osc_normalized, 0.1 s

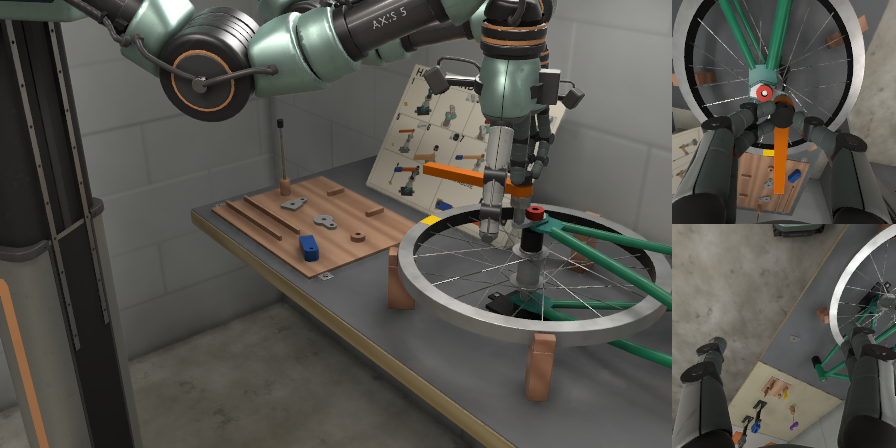R 619 -137 1159, 0 0 -100, 0 100 0, 126, tips 0 -75 146, 12 74 147, -12 74 147. L 620 192 1061, 6 -3 -100, -42 -91 0, 18, tips 0 18 145, 12 -17 146, -12 -17 146. Base. Camera 681 -831 1461, -29 85 -44, 95 32 -2

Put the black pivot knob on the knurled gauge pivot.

[0.000, 0.000, 0.000, 0.000, 0.000, 0.000, -1.00, 0.000, 0.000, 0.000, 0.000, 0.000, 0.000, 0.000, 0.000, 0.000, 0.001, 0.000, -0.003, 0.000, -0.002, -0.334, 0.95, 0.000, 0.000, 0.000, 0.000, 0.000, 0.000, 0.000, 0.000, 0.000, 0.000, 0.000, 0.000]
